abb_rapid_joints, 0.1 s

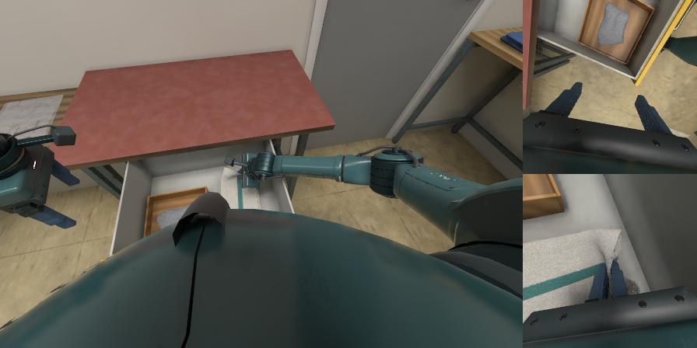R joints 48 21 -86 73 -147 36 -13, 529 -29 41, 47 34 -81, 88 -19 43, 8. L joints 100 76 -105 124 88 -84 -32, 362 320 304, 1 1 -100, -98 -18 -1, 90. Torso joints 364. Base. Camera 99 -15 673, 55 -12 -83, -21 -98 0
T_ROB_R: MoveAbsJ [47.6,21.0,-86.4,72.6,-147.0,36.4,-13.0], vmax, fine, tool0;
T_ROB_R: g_MoveTo 7.6;
T_ROB_L: MoveAbsJ [99.5,75.9,-104.9,123.7,88.1,-84.0,-32.0], vmax, fine, tool0;
T_ROB_L: g_MoveTo 89.7;
Set_torso [363.7];
Set_base [0.0,0.0,0.0];

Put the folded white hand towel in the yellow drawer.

T_ROB_R: MoveAbsJ [44.1,19.5,-83.9,70.2,-158.1,35.0,-7.0], vmax, fine, tool0;
T_ROB_R: g_MoveTo 31.9;
